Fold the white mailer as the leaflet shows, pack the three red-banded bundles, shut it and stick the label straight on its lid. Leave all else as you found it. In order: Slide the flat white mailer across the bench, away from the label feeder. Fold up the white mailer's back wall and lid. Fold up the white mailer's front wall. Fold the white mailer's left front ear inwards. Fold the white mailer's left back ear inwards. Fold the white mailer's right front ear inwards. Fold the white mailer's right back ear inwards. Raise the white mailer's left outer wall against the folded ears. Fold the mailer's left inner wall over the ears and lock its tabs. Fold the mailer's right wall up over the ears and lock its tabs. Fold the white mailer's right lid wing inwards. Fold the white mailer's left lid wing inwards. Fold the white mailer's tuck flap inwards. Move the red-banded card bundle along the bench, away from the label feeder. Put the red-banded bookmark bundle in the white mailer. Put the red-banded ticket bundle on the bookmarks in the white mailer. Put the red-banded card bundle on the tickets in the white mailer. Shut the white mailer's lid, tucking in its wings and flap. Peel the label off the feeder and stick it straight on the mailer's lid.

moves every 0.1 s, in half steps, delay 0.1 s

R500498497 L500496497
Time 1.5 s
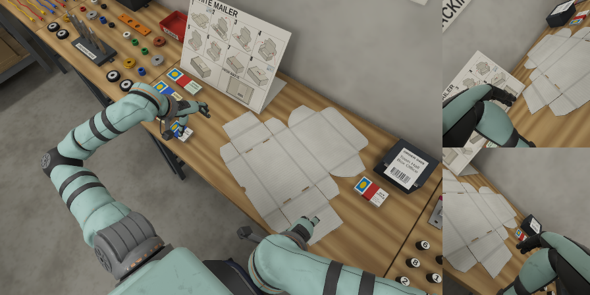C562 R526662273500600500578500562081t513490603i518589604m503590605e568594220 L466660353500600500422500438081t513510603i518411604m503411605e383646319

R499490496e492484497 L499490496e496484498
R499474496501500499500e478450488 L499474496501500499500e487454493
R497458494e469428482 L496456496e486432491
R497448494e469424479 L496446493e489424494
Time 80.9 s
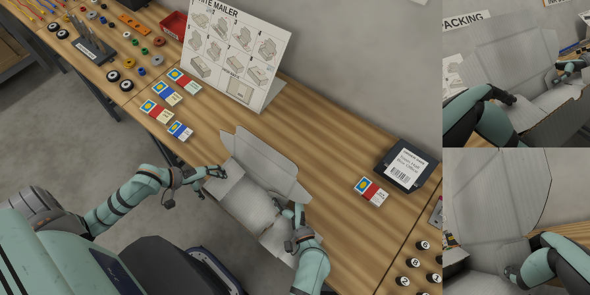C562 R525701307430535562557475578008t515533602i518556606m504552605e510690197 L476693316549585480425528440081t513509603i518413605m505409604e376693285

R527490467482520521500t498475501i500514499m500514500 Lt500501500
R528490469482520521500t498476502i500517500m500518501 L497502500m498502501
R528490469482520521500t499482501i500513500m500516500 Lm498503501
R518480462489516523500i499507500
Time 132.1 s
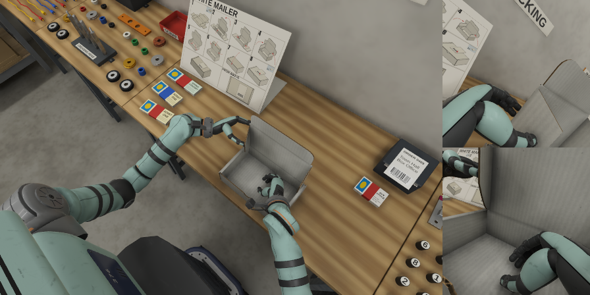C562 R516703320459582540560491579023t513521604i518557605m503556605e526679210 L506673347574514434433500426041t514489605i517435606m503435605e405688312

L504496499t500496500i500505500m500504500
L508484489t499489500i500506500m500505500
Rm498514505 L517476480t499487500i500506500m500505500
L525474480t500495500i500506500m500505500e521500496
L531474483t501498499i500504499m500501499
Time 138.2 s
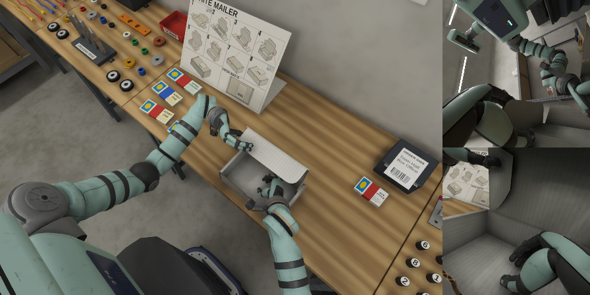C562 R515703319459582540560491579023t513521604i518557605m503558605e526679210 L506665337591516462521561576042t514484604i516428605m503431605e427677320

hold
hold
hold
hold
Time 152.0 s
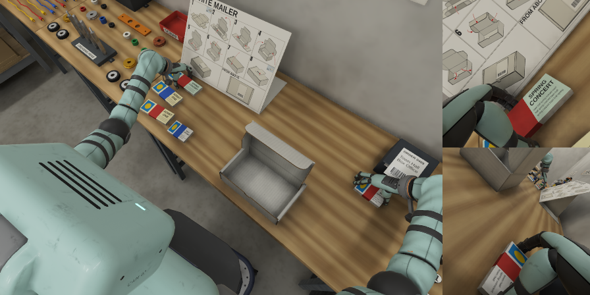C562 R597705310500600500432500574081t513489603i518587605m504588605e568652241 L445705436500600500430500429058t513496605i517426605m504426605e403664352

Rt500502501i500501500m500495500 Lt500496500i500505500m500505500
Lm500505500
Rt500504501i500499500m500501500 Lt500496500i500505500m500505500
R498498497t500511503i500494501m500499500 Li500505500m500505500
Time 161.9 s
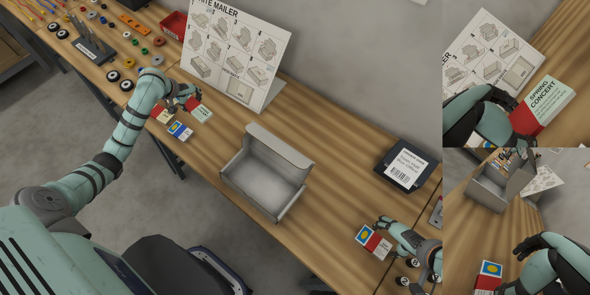C562 R586681271500600500474500597060t513503605i518577606m503574606e558645187 L460682386500600501426501433045t513491605i517433606m503433605e397676328

R503498500500536500500i500505499 L531504398499496498500
R503498500502536499500 L531502398498496501500
R501498502502538499500i500502500 L532502399498496501500
R501498502500538500500 L534502401
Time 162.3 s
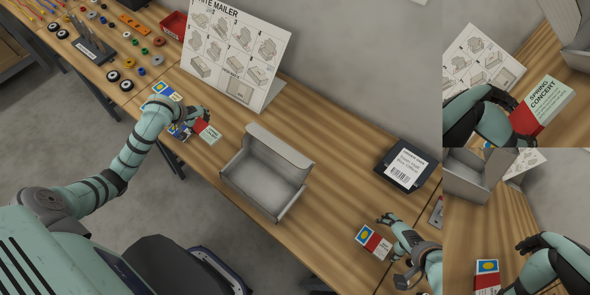C562 R587682272500600500503500600080t513493604i518586605m503586606e558644183 L467683364500600501428501431045t513491605i517433606m503433605e400684318

R503498503500536500500 L536502401497496500500
R503498503500536500500 L539502404e530516464
R500498503500538500500 L546500406500498500500e526506481
R500498503500538500500 L550500410500498500500e526496499
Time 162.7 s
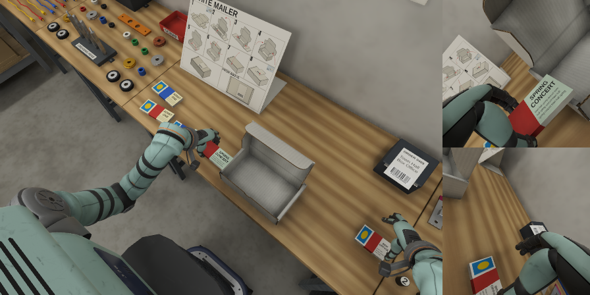C562 R588682272500600500531500595081t513493604i518587605m503586606e558643181 L476685342500600500430500429045t513491605i517433606m503433605e406688308

R501496502500538500500 L558500417e532486520
R501498502500536500500 L566500423e544476531
R503498503502536499500 L575498431e558468535
R501498504502538499500 L580496440e566458538
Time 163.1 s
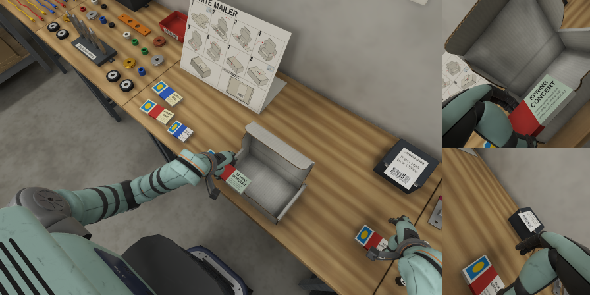C562 R589682273500600500556500583081t513493604i518586605m503586606e558643182 L489685324500600501431501428045t513491605i517433606m503433605e413686310

R500498503500528500500 L583498469e565444549
L587500507e561440548
L568520524e538458533
L539546522e509486513
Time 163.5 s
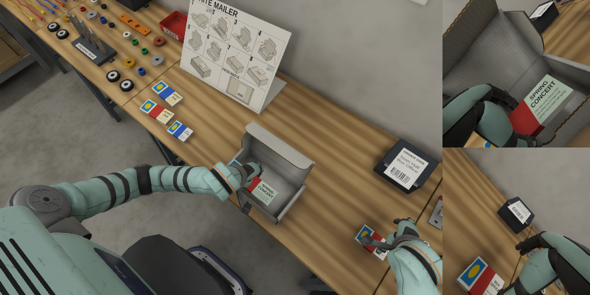C562 R590682273500600500571500570081t513493604i518586605m503586606e558644184 L508686317499600501431500428045t513491605i517433606m503433605e428675319

L516558515e490504501
L501562507e483510499
L497552503e486508502
L497538503e491504502
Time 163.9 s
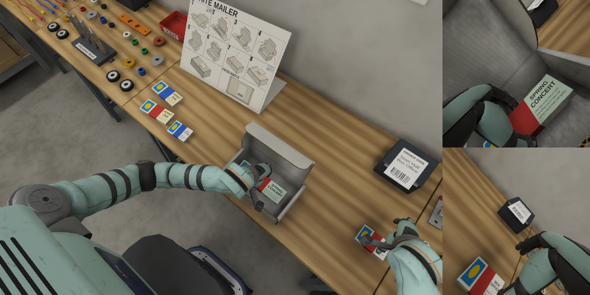C562 R590682273500600500571500570081t513493604i518586605m503586606e558644184 L513698320499600500431500428045t513491605i517433606m503433605e427675320

L497520503e494500502
L498506501
L497498500
hold
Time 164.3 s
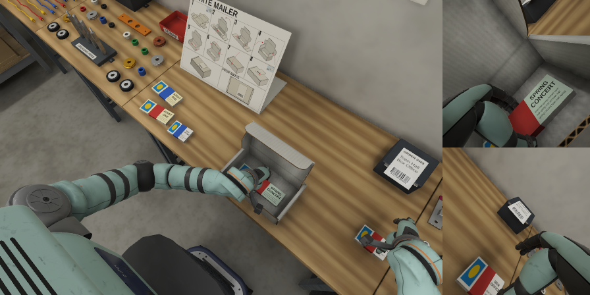C562 R590683273500600500571500570081t513493604i518586605m503586606e558644184 L514704320500600500431500428045t513491605i517433606m503433605e426675320

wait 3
L497498500
hold
L496498501
hold
L498498501
R497504500t500505500i500498500m500498499 Lt500487499i500508499m500505499
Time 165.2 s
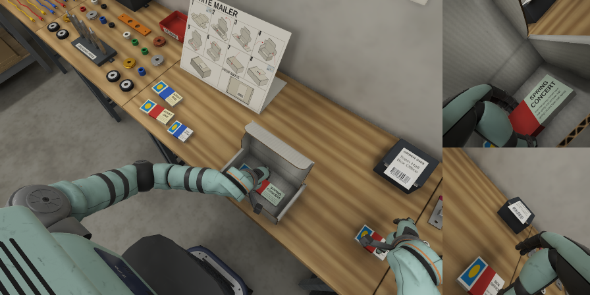C562 R590683273500600500571500571081t513493604i518586605m503586606e558644184 L513704320500600500431500428045t513491605i517433606m503433605e425675320

R497532500t500507500i500496500m500496499 Lt500496500i500502500m500501500
R496560498499502498500i500496500m500496500 Lt500501500i500499500m500499500
R496572498t500506500i500495500m500494500 Lt500501500i500498500m500498500
R496572498t500506500i500495500m500494500 L497488500t500502500i500498500m500498500
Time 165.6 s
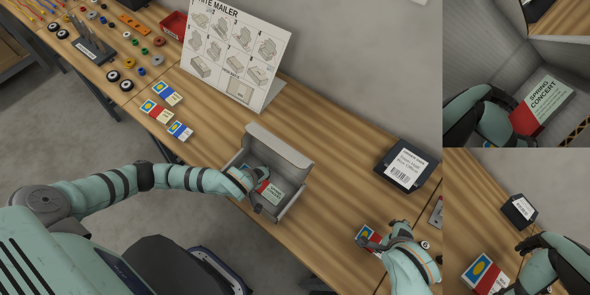C562 R590690273500600500571500570071t513499604i518582605m503583605e557648184 L513704321500600500431500428047t513492605i517433606m503432605e425675320

R497560500t500507500i500495500m500495500 L497450497t500502500i500497500m500497500
R497544500t500506500i500496500m500495500 L494416492t500506500i500493500m500493500
R496522498t500506500i500495500m500495500 L472416482t500510500i500489500m500489500e511502491
Rt500506500i500495500m500495500 L447434474t500514499i500488500m500485500e490508495
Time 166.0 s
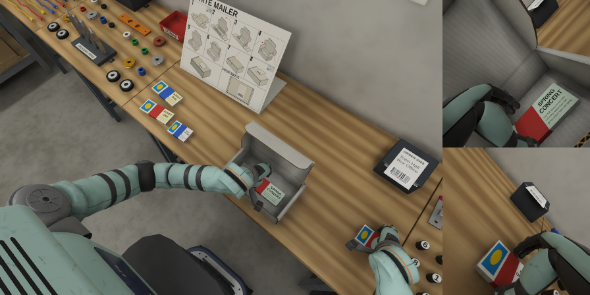C562 R590704273500600500571500570058t513506604i518577605m503577605e553655185 L513694320500600500431500428054t513495605i517429606m503429605e428675320

Ri500496500m500495500 L421460475t500509499e464516501
R497496500t500500501i500501500m500498500 L406480485i500493499e443524501
Rt500506500i500497500 L405492518e428520511
Rt501513499i500492500m500497500 L410494548e419506525
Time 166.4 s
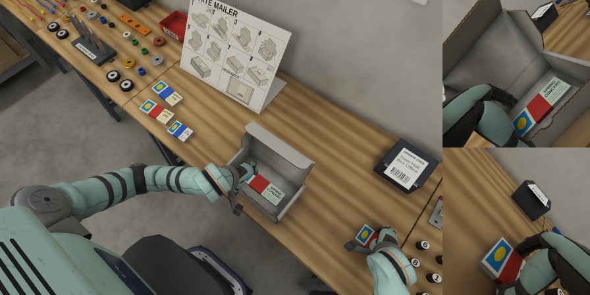C562 R589705273500600500572500570053t513508604i518574605m503573605e553655185 L498685315501600500431501428079t512507604i517416606m503414606e420679319

Rt501519498i500489500m500495500 L415494564500498503500e414494531
R498492501t501517498 L420496570e412484533
R497474500t501517497i500489499m500493499 L424496575500498500500
R497450500 L427496578500496500500
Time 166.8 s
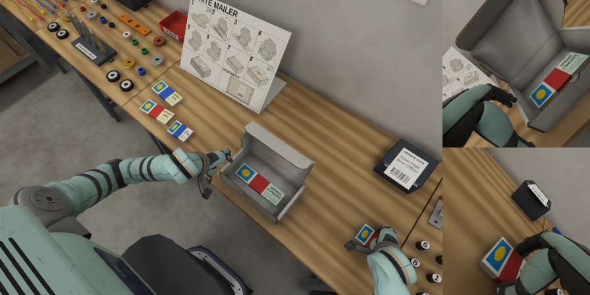C562 R589705273500600500572500570050t513511605i518573606m503574605e553655185 L480684328500600500431500428081t512507604i517414605m503414605e401678325

R499430498 L430496578
R497420500 L430496578500496500500
R497414500 L431496580500496500500
R499420498 L430496581501496502500
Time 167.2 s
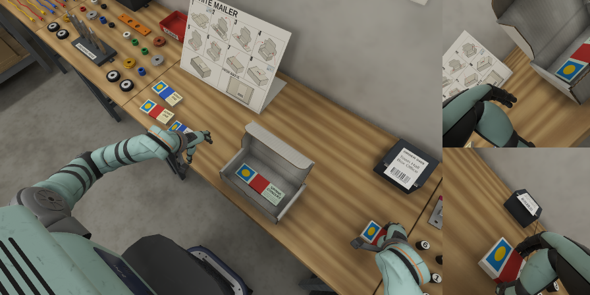C562 R589691273501600500572500570050t513510604i518572605m503573605e556649184 L465684345501600500433500426081t512507604i517414605m503414605e382672329

R499452498 L431496579501496502500e441478495
L432496581501496502500e449482493
L434496580500496500500e455480493
L434496580502494499500e461480494
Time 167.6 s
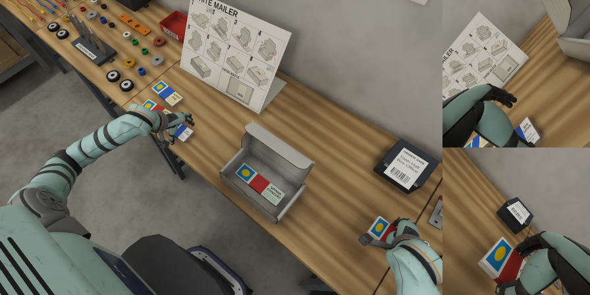C562 R589681273500600500572500570050t513510604i518572605m503573605e558644184 L450683363500600500434500424081t512507604i517414605m503414605e368667329

L433496578e469482495
L433496578501496502500e476484497
L433496578501496502500e483484501
L434496580501496502500e488486505
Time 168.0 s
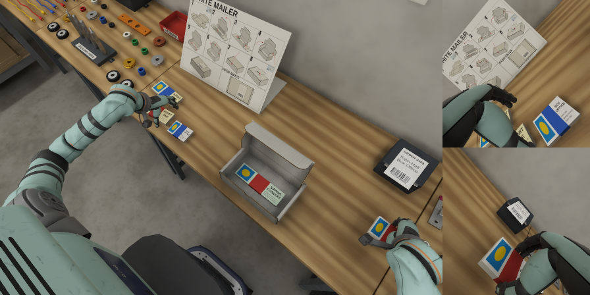C562 R589681273500600500572500570050t513510604i518572605m503573605e558644184 L435683381500600500437500422081t512507604i517414605m503414605e360663328

L434496580501496502500e494486508
L440496572502496499500
L464496541
L488496510501498502500
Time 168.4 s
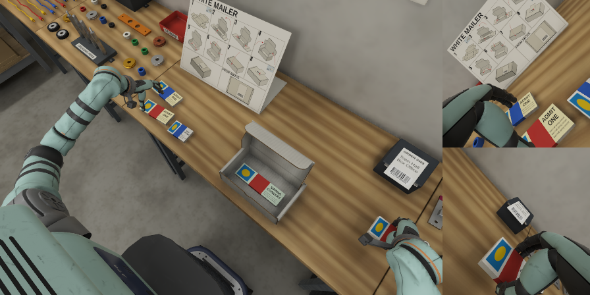C562 R589681273500600500572500570050t513510604i518572605m503573605e558644184 L422683398501600499439500421081t512507604i517414605m503414605e358659329

hold
hold
hold
hold
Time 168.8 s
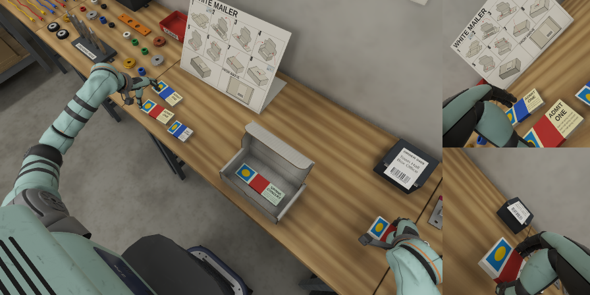C562 R589681273500600500572500570050t513510604i518572605m503573605e558644184 L420683400500600500440500420081t512507604i517414605m503414605e358659329

L500496497
L502496496
hold
hold
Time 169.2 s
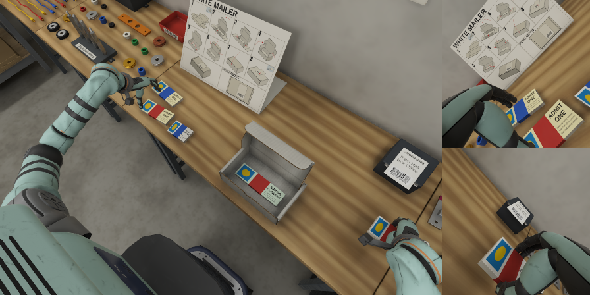C562 R589681273500600500572500570050t513510604i518572605m503573605e558644184 L420683400500600500440500420081t512507604i517414605m503414605e358659330

L499502498t500499501i500501501
L499530498t500493501i500507501m500504500
L500560500
L500572500500498500500i500504500m500504500
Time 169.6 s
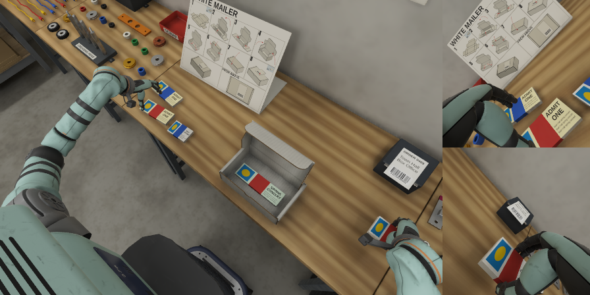C562 R589681273500600500572500570050t513510604i518572605m503573605e558644184 L420687400500600500440500420075t512504605i517418606m503416605e358660329

L499574498t500497500i500502500m500505500
L500562497t500498500i500503500m500505500
L500548497t500497500m500505500
L499526498m500505500
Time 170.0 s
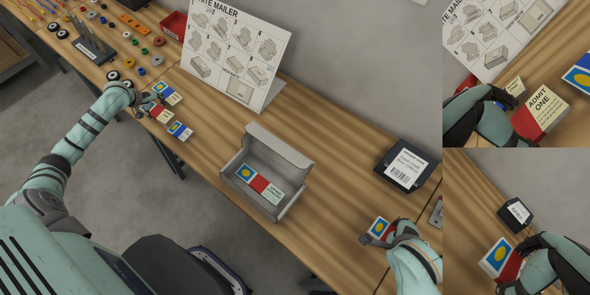C562 R589681273500600500572500570050t513510604i518572605m503573605e558644184 L421703400500600499440500420065t513499605i517422606m503421605e361667325

Lt500497500i500502500m500505500
L497500497i500502499m500505500
Lt500497499i500503499m500505500
Li500503500m500505500
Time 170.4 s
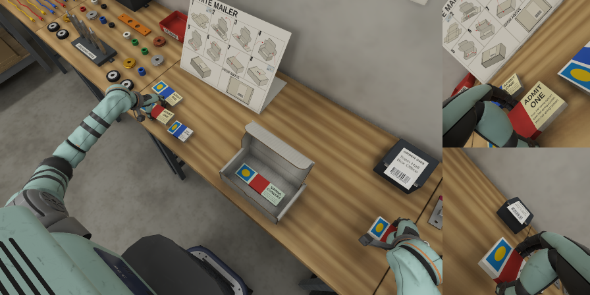C562 R589681273500600500572500570050t513510604i518572605m503573605e558644184 L421705400500600500440500420059t513496605i517425605m503425605e362668324

Lt500497500i500506500m500505500
Lt500495500
L499496498t500494500m500505500e507504499
L499478498t500499500i501500500m500505500
L499454498t500497500i500502500m500501500
